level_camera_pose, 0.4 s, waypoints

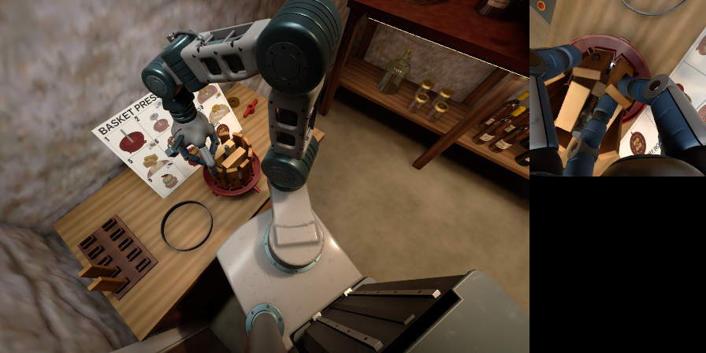R -178 553 361, 8 99 -11, -53 14 84, 134, tips 0 -62 157, 13 0 160, 0 92 157, -13 0 160. Base. Camera 739, 0 88 47, 100 0 0
R456638340508599489447514584134t500500500i500500500m500500500r500500500 B500500500

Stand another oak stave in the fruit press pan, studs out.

R456641340508599489447514584135i487500494r512500494
